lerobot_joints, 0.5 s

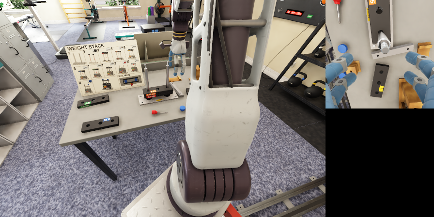R joints 38 21 101 1 57 -10, 721 -325 996, 1 0 -100, 88 -47 1, 84, tips 19 -50 146, 18 50 147, -18 51 147, -18 -50 146. Torso joints 356. Base. Head -41 46. Camera 292 138 1329, 53 -45 -72, -65 -76 0
{"j1.pos": 38.0, "j2.pos": 21.4, "j3.pos": 101.2, "j4.pos": 0.6, "j5.pos": 57.1, "j6.pos": -10.0, "grip.pos": 67, "thumb_x.pos": 18.9, "thumb_y.pos": -50.1, "thumb_z.pos": 146.2, "index_x.pos": 18.4, "index_y.pos": 50.0, "index_z.pos": 146.6, "middle_x.pos": -18.4, "middle_y.pos": 50.5, "middle_z.pos": 146.7, "ring_x.pos": -18.4, "ring_y.pos": -50.0, "ring_z.pos": 146.4, "t1.pos": 356.2, "forward.pos": 0.0, "left.pos": 0.0, "turn_left.pos": 0.0, "pan.pos": -40.5, "tilt.pos": 46.1}

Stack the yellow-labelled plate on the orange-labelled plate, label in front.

{"j1.pos": 48.6, "j2.pos": 29.1, "j3.pos": 100.6, "j4.pos": 0.0, "j5.pos": 50.3, "j6.pos": -2.2, "grip.pos": 67, "thumb_x.pos": 18.9, "thumb_y.pos": -49.8, "thumb_z.pos": 146.2, "index_x.pos": 18.4, "index_y.pos": 49.9, "index_z.pos": 146.6, "middle_x.pos": -18.4, "middle_y.pos": 50.9, "middle_z.pos": 146.7, "ring_x.pos": -18.4, "ring_y.pos": -49.9, "ring_z.pos": 146.4, "t1.pos": 356.2, "forward.pos": 0.0, "left.pos": -0.1, "turn_left.pos": 0.0, "pan.pos": -40.5, "tilt.pos": 46.1}
